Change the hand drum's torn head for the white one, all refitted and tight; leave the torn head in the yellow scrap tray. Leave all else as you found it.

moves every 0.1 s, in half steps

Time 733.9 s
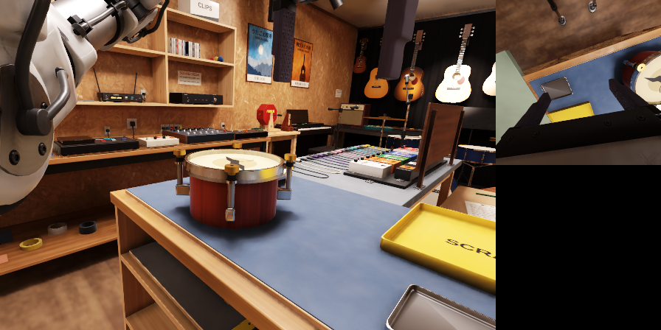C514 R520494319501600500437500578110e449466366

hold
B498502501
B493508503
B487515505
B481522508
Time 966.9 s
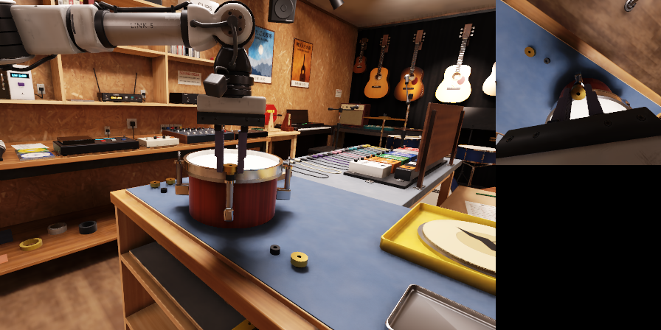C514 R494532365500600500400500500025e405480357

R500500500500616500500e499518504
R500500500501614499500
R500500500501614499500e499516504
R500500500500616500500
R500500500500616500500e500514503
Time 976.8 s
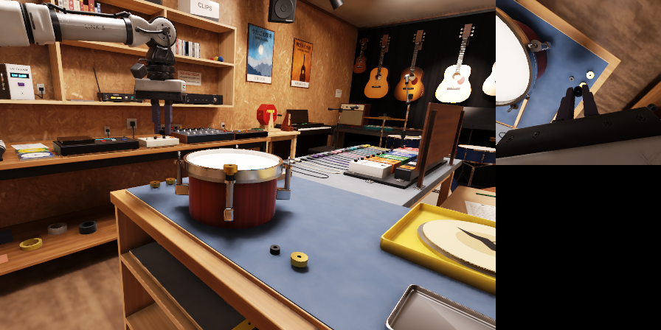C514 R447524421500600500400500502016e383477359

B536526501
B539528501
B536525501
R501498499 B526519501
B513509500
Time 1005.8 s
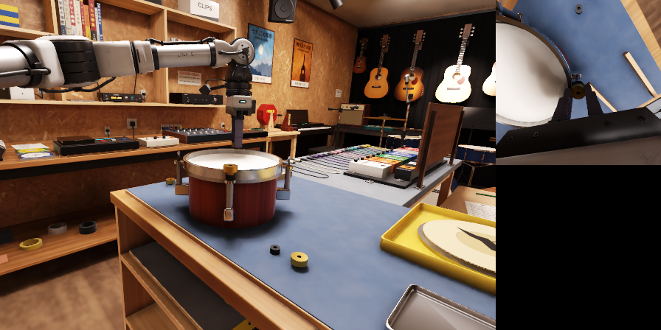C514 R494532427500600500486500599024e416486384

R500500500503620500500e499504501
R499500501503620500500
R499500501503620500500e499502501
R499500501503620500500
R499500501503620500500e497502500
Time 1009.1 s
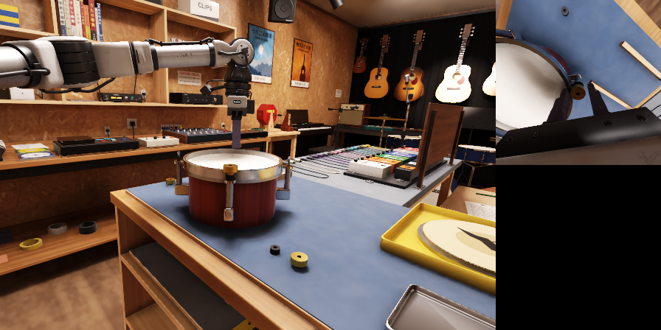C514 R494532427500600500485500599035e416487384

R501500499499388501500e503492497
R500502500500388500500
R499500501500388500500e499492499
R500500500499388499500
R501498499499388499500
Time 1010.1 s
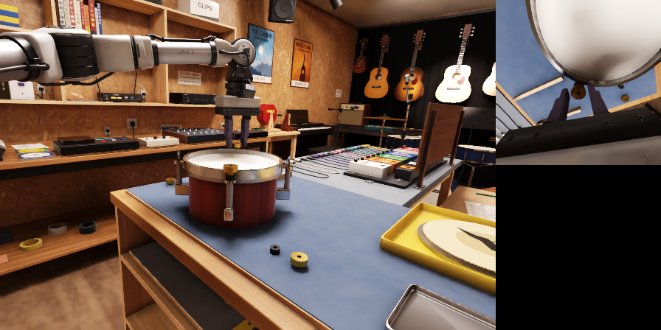C514 R494532427499600500423500437035e416483383

R500500500499388499500
R500500500499412499500
R500502500500458500500
R500500500500490500500
hold
R499500499500500500500
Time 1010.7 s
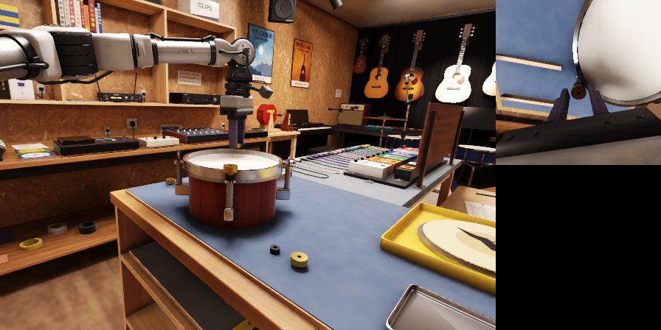C514 R494532427500600500463500407035e416483383

hold
R500500500
R501500501500476500500e503492497
R500500500500430500500
R500500500500424500465
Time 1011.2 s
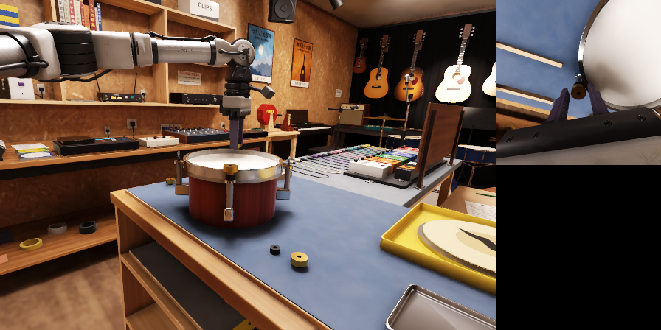C514 R494532427500600500486500401035e416482382

R500500500500458500500
hold
hold
hold
hold
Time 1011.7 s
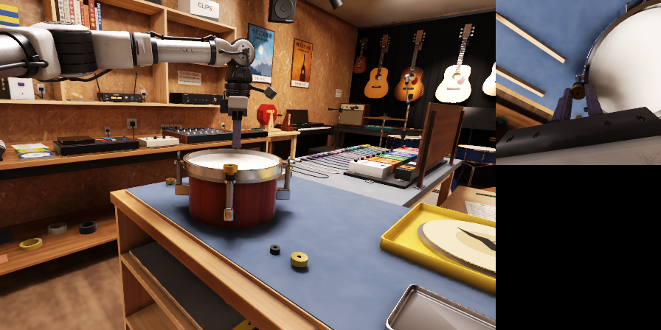C514 R494532427500600500505500400024e416481382

R500500500500526500500
R500500500500572500500e500500500
R500500500500604500500
R500500500500614500500
R500500500500614500500e500504500
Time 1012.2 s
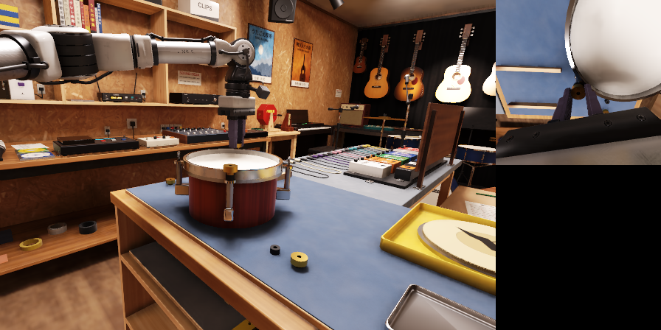C514 R494532427500600500451500413024e416483383

R500500500501614499500
R500500500501616499500
R500500500501616499500e497508503
R500500500501614499500
R500500500501614499500e496504502
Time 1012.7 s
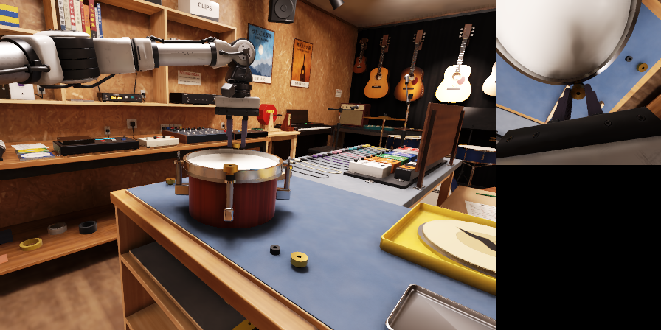C514 R494532427499600500401500513024e416485383

R500500500501616499500
R500500500501616499500
R500500500501614499500e494504500
R500500500501614499500
R500500500501616499500
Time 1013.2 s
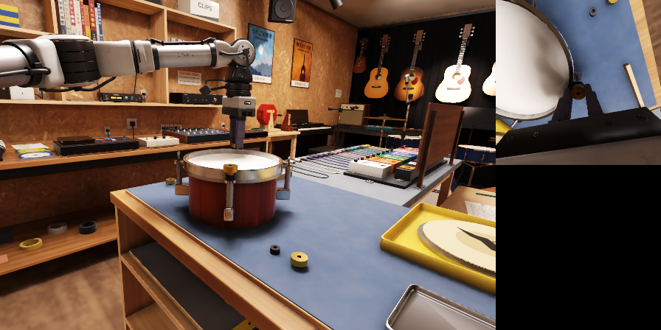C514 R494532427500600500464500593024e416487383

R500500500501616499500e496502502
R500500500501614499500
R500500500501614499500
R500500500501616499500e499504501
R500500500503616500500
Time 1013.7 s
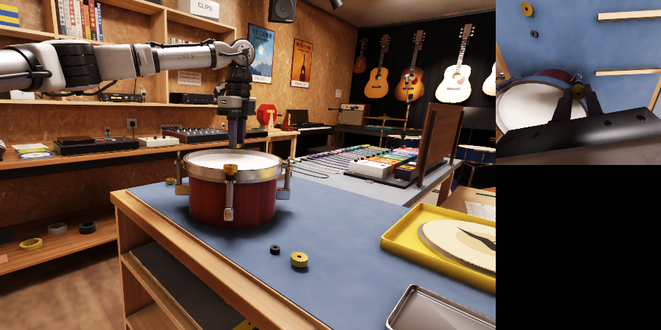C514 R494532427500600499565501576024e416488384

R500500500503590500500
R500500500501546499500
hold
hold
R500500500501540499500e497494500
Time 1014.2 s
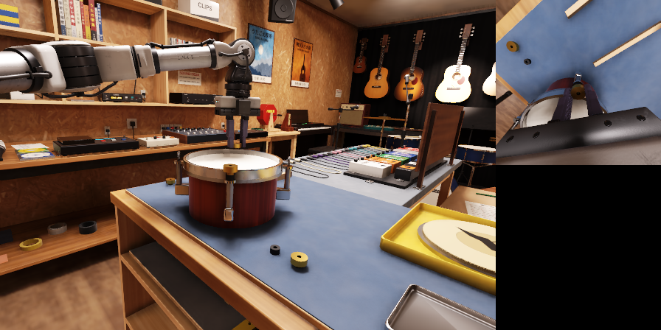C514 R494532427500600500590500544024e416489384

R500500500501574499500
R500500500501556499500
R500500500500522500500
hold
hold
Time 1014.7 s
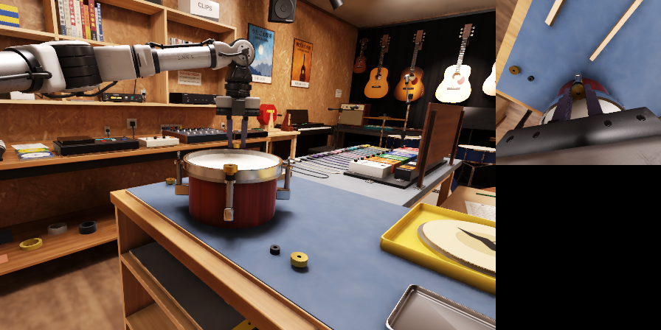C514 R494532427500600500599500510024e416489384

R500500500500530500500
R500500500500554500500
R500500500501542499500
Re496496502
R500500500500506500500
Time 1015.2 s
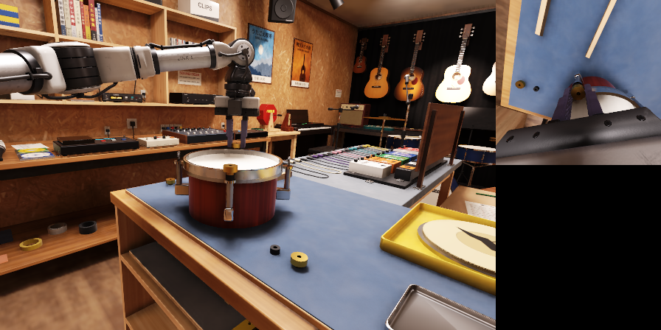C514 R494532427500600500599500485024e416489384

hold
hold
R500500500500518500500
R500500500500530500500
R500500500500524500500
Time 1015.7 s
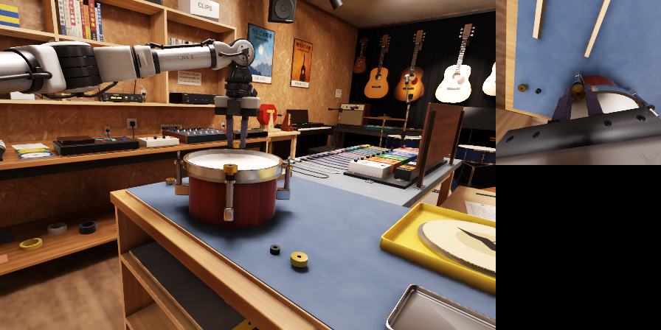C514 R494532427500600500598500479024e416489384

hold
hold
R500500500500504500512
hold
hold
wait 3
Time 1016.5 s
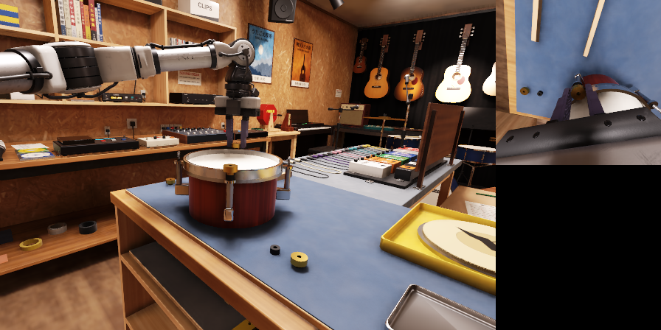C514 R494532427500600500596500472034e416489384

hold
hold
hold
hold
R500488500
R500476497500498500500
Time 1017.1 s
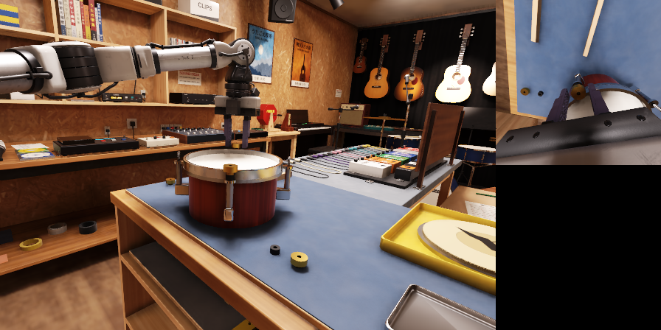C514 R494532427500600500596500471037e416489384

R504472484500484500500
R508474467500464500500e494480497
R515480446500438500500e489480498
R519488428500420500497e487486499
R522496420499412499500e492490500
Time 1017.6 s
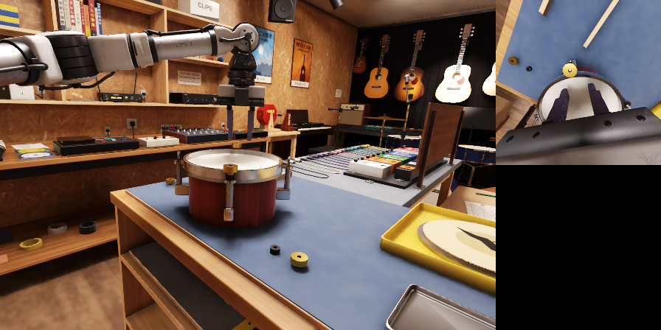C514 R497526416500600501599500514037e415485383

R523498418497408500500e497490497
R520500418497408500500e503488497
R522500417499408501500e504486496
R520500418499408501500e508484494
R522500420497408500500e512484492
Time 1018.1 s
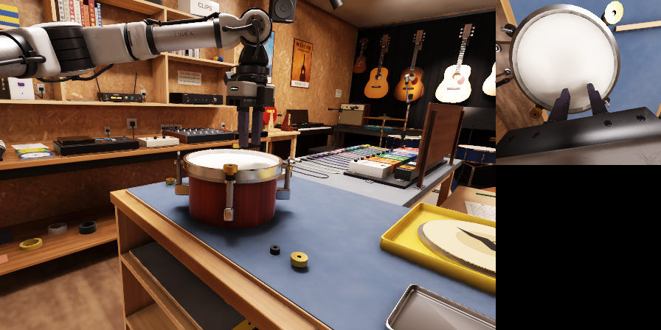C514 R503525394500600501555499584034e415481382

R523502418497408500500e514482491
R523500418500408500500e518478489
R521502421500408500500e519476488
R521508424497408500500e522480488
R518516430497408500500e522484488
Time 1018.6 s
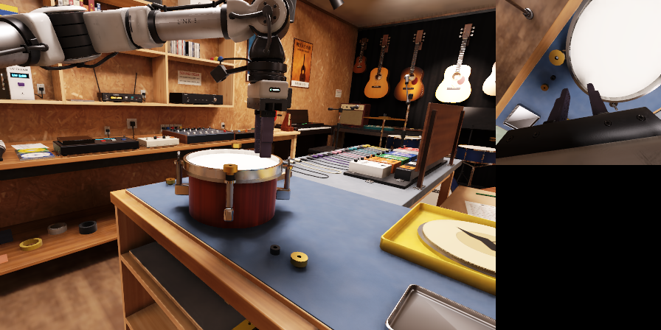C514 R510526372500600500472500596034e420475379

R517524437499408501500e522492491
R516534444500408500500e525518499
R513546450500408500500e523524502
R511558461497408500500e517514499
R509568470500408500500e515510498
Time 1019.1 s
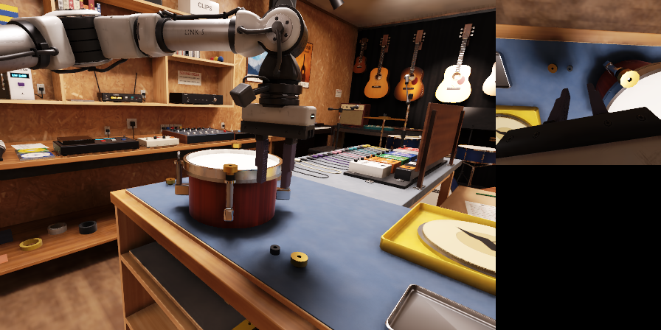C514 R514537358500600500409500541034e426477378

R507574471500410500500e515514498
R506574476500414500500e515514498
R505562483500428500500e515512498
R504546487500446500500e511510499
R501524493499470499500
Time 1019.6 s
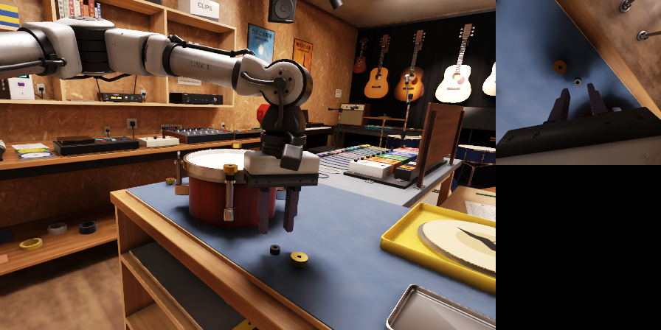C514 R515554352499600501404500472034e430480378

R501508496499490499500
R500500500
hold
hold
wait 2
R500516500
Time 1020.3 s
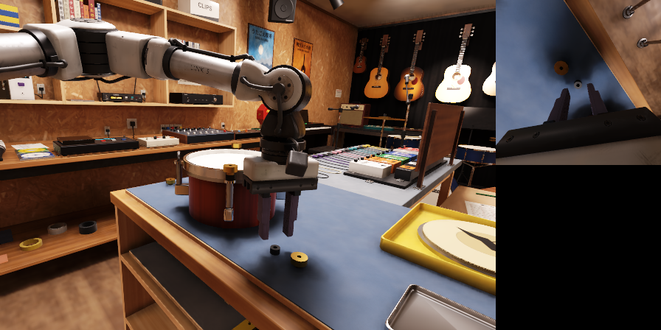C514 R515555351500600500405500468034e430481378

R501530499
R503534500
R501530501500500500467
R500518500
hold
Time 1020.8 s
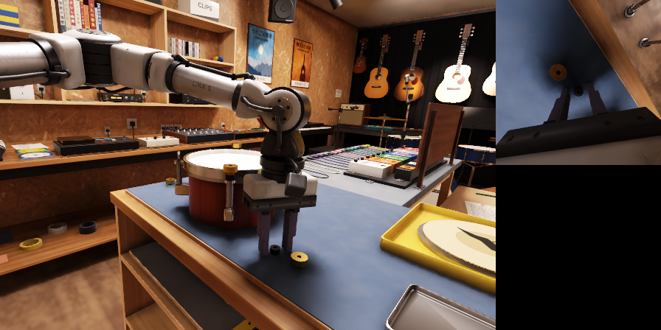C514 R516562351500600500405500468033e432485378

hold
hold
hold
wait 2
R500490500
R500478500500502500500
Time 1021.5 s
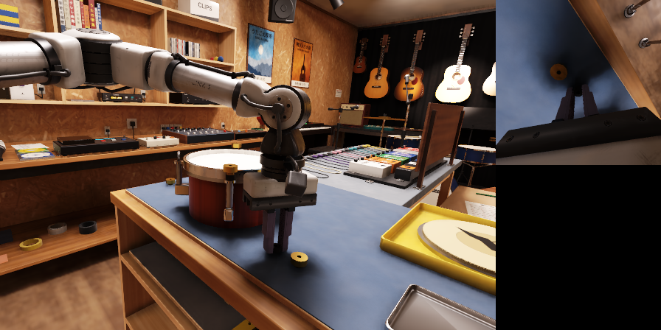C514 R516561351500600500405500468016e431485378

R500460503500514500500e496478496
R502442507500530500500e494472495
R503420511500552500500e491470495
R505402515500570500500e491472495
R507398525500582500500e491476495
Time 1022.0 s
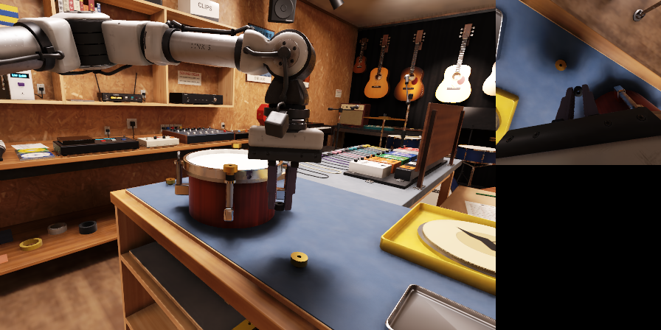C514 R516541354500600500401500512016e429478377

R507406536500588500500e497482494
R512426555500590500500e503494497
R517444573501590499500e507502498
R521468590501588499500e514514499
R523484599501586499500e520520499
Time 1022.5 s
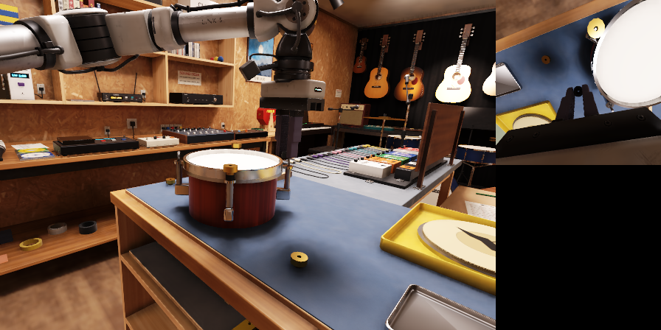C514 R520525373500600499442501581016e430477376

R525496606503584500500e527520495
R524500604504580498500e532518491
R519502585501566499500e531516490
R514500564501550499500
R509500535503528500500
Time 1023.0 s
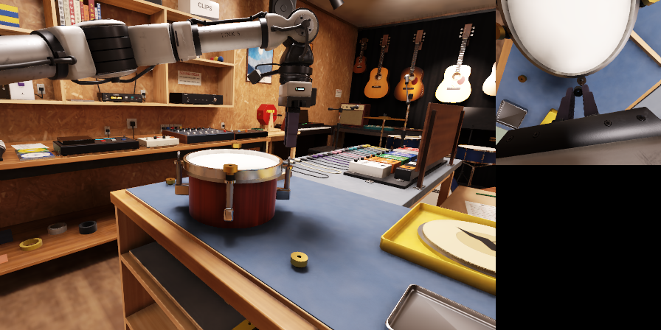C514 R525524396500600499498501600016e438482374

R503502511
hold
hold
hold
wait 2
R500512500
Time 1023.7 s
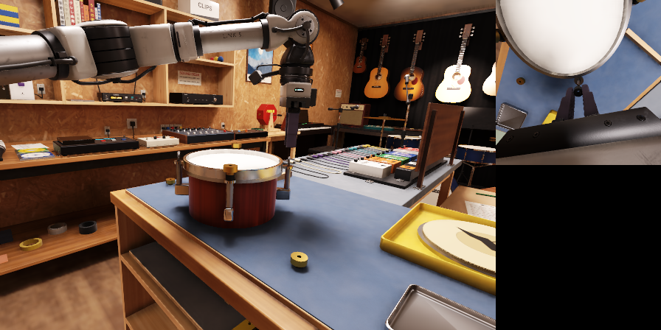C514 R525525396500600500499500600016e439482374

R500526500
R501526501
R500518500
R501514499
R500512500
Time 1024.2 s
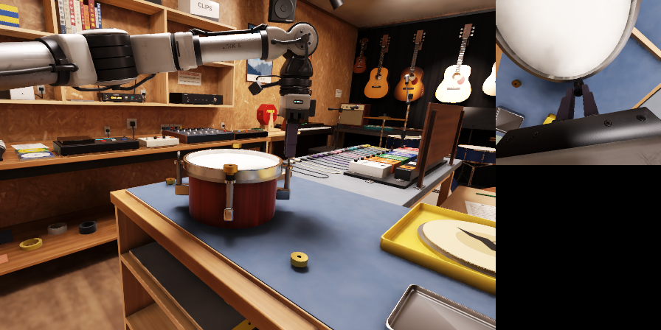C514 R525530396500600500499500600016e438485375

R500508500
hold
hold
R500508500
R500516500
R500518500
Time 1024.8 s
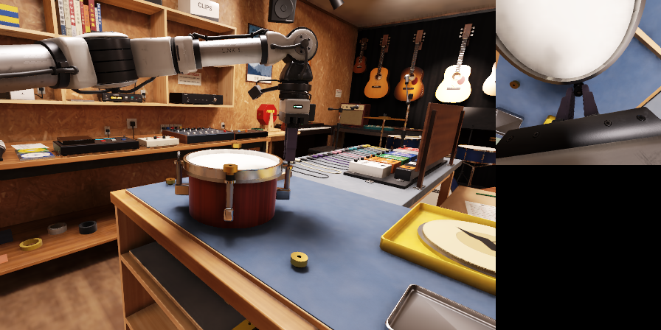C514 R525533396500600500499500600016e438486376

R500516500500500500512
R500510500
hold
hold
hold
hold
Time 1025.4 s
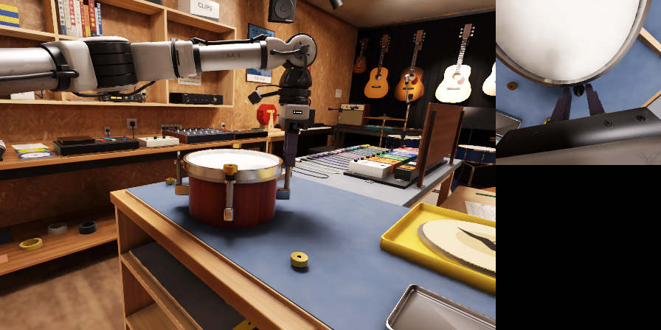C514 R525535396500600500499500600028e438488376

R500492500
R500484500e501484496
R500478500
R500476497500498500503
R499470483500488500500
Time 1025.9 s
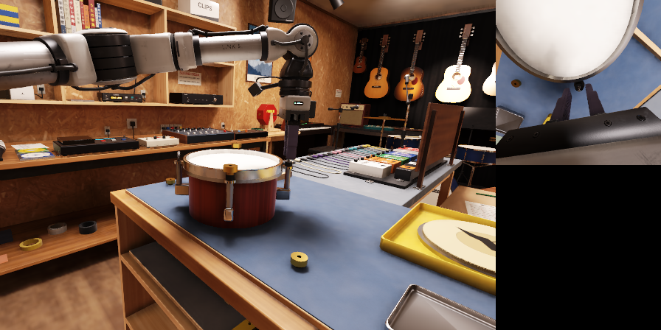C514 R525531396500600500499500600028e438485375

R498466460500472500506
R497472429500452500500
R497484402500436500503e486478501
R497494391499428501500e490474496
R496500388499426501503e497480494
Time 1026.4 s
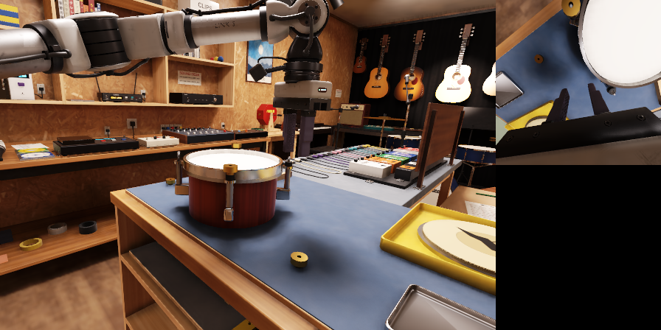C514 R525525373500600501448499585040e435479375

R496510388499424501500e501484493
R498522390497420500500e505484491
R499546404497416500500e510494492
R498570422499412501500e513508495
R498590446499418501500e513520501
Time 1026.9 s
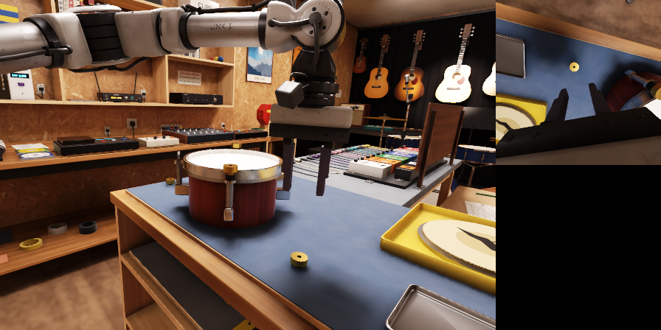C514 R524537347500600501403499525040e438477373

R498598466500426500503e513528504
R499586480500442500500e511526502
R499562486499458499500
R498532493499476499500
R499510499
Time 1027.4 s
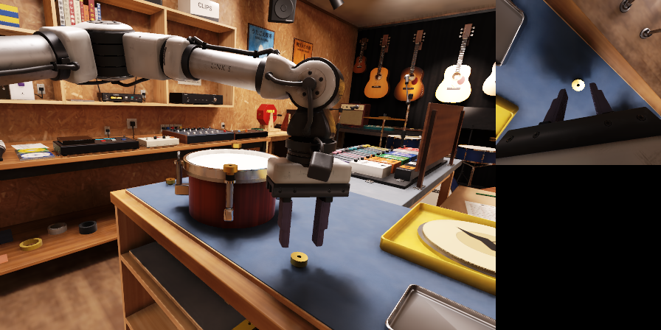C514 R524554343500600500401500484043e440482373

hold
hold
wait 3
R501516499
R503532500
R503536500
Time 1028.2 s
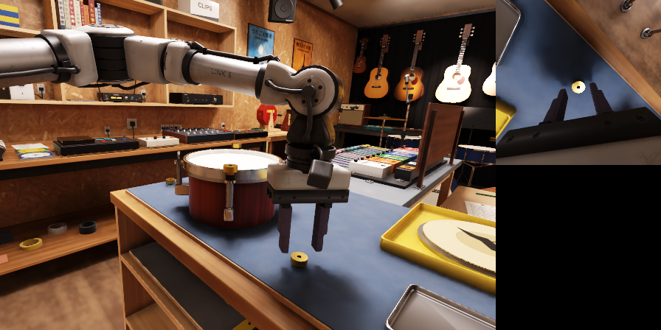C514 R524557343500600500401500485043e441484374

R500530500500500500460
R500518500500500500460
R500506500500500500460
hold
R500500500500500500467
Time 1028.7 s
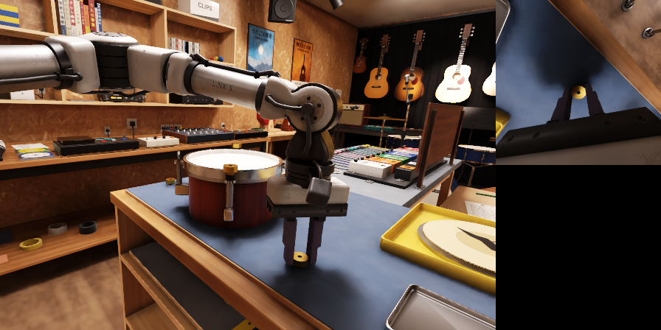C514 R524561343500600500401500485026e441487374

R500500500
hold
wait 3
R500490500
R500478500
R500462503500494500500e496474496
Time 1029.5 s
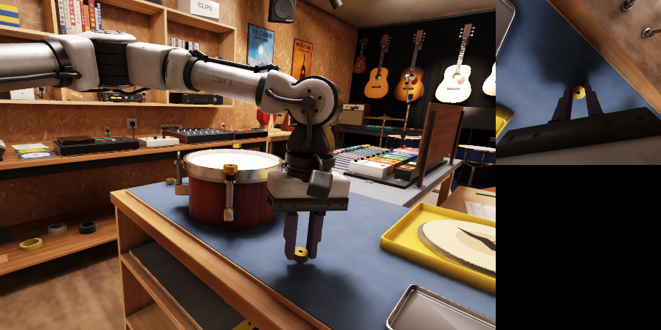C514 R524558343500600500401500484024e441486374

R500446506500486500500e494466495
R501426511500474500500e490458493
R501410517500464500500e487452491
R501402523500458500500e486466495
R500404530500454500500e489478498
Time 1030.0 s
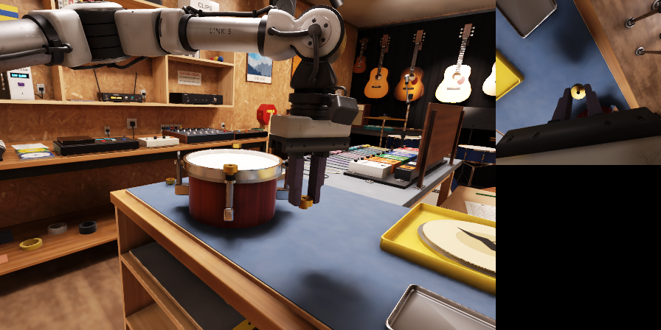C514 R525538346500600500409500459024e438475372

R501416550499452501500e489478498
R502430569500450503500
R504454585500450500500
R503476595501452499500
R503492603500456500500
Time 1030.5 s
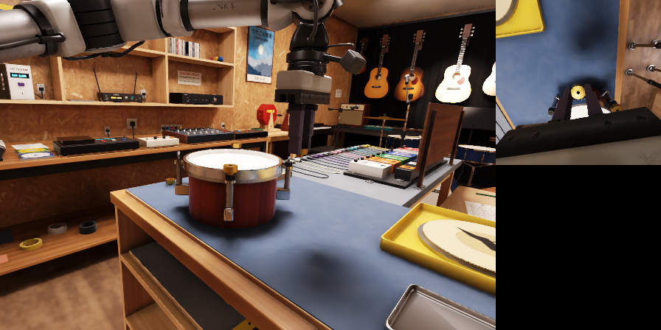C514 R525522366500600500437500422024e435471372

R503498603501458501500e504504498
R503500600503458500500e508504497
R504498596501462499500e514508497
R502500581501468499500
R501500561501476499500
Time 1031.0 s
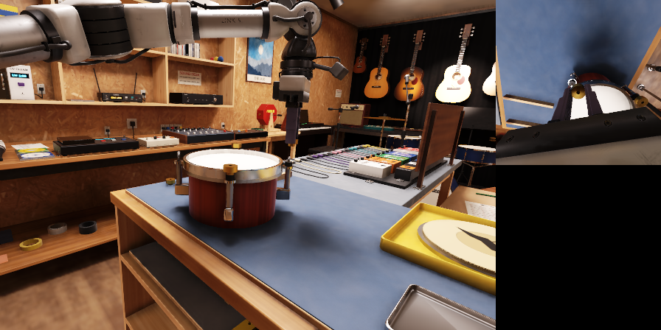C514 R525522393500600499471499404024e438474372

R500500533501488501500
R499500510501496501500
hold
R501498499
hold
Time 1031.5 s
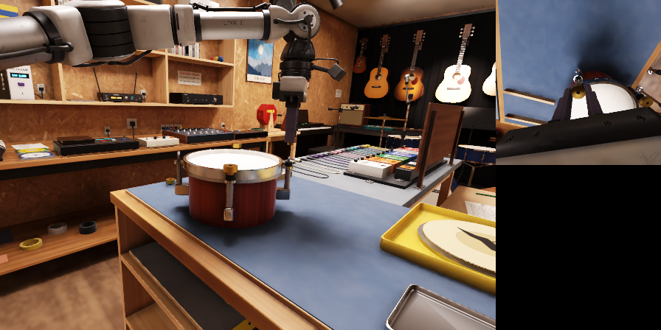C514 R525522396499600500475500403024e439474371

hold
hold
R500518500499504499500
R500534500499508499500
R499534501500508500500
R500524500
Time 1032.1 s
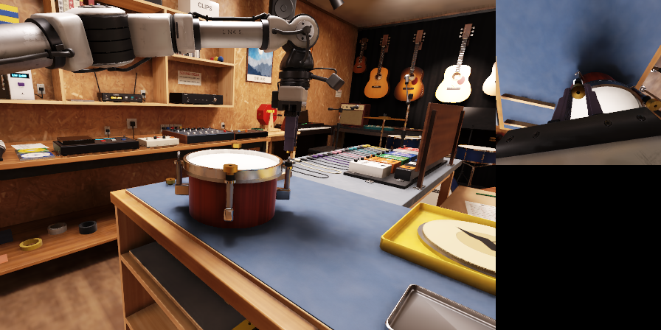C514 R525527396500600500471500404024e438477373

R500518500
R500514500
R500508500
hold
hold
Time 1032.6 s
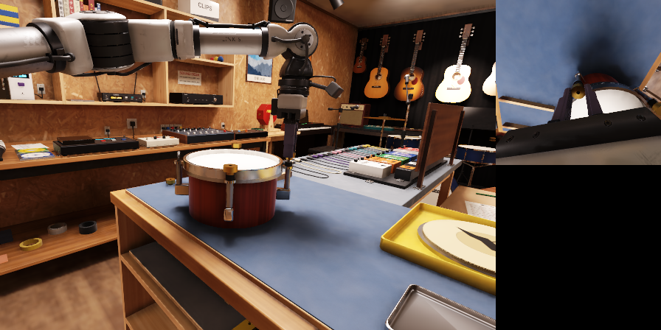C514 R525530396500600500470500405024e438479373

R500506500
R500512500500510500500
R500510500500550500500e499504501
R500508500500594500500e500506503
R500508500500616500500e499512504
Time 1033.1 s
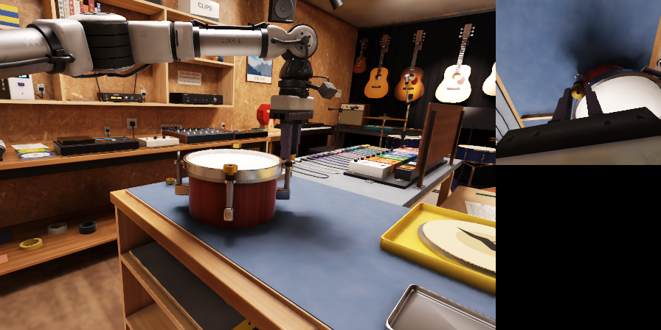C514 R525531396500600500430500428024e438479374

R500508500500622500500e499514504
R500508500500622500500e497512503
R500508500501620499500e500512506
R500508500501620499500e500512506
R500508500501622499500e497512506
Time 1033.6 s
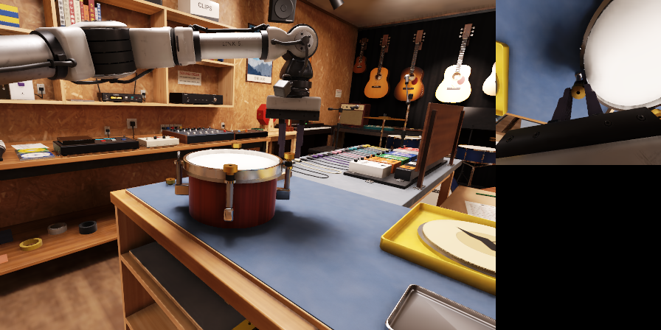C514 R525531396500600500405500532024e438482374

R500508500500622500500e497512503
R500506500500622500500e497514503
R500506500501622499500
R500506500503620500500e497508503
R500506500503620500500
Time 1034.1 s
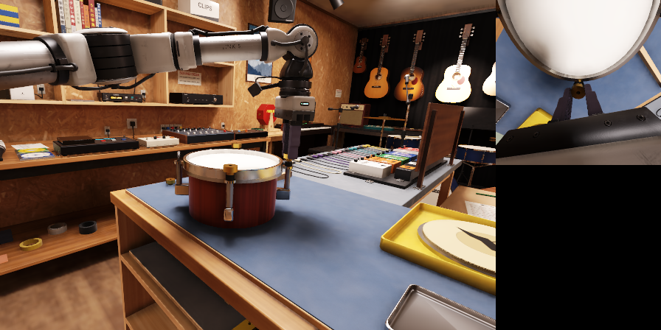C514 R525531396500600500477500597024e438485375

R500506500501622501500e497504500
R500506500501622501500
R500506500503622500500
R499506501501622499500e496508504
R499506501501620499500
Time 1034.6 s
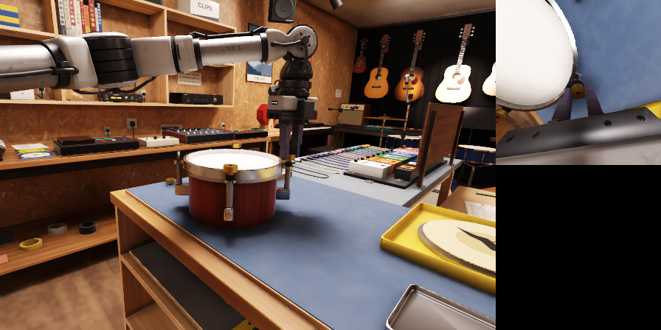C514 R525531396500600500585500553024e438486375

R500506500503620500500e500508503
R500506500503622500500e499502501
R500506500501622499500
R501506501501612499500
R501506501500572500500
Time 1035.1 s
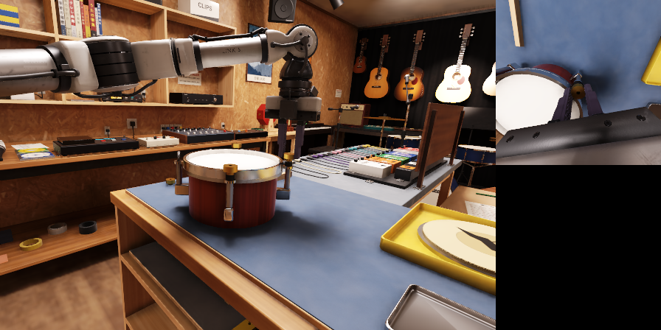C514 R525531396500600500588500453024e439488376

hold
hold
hold
R501506501500500500511
hold
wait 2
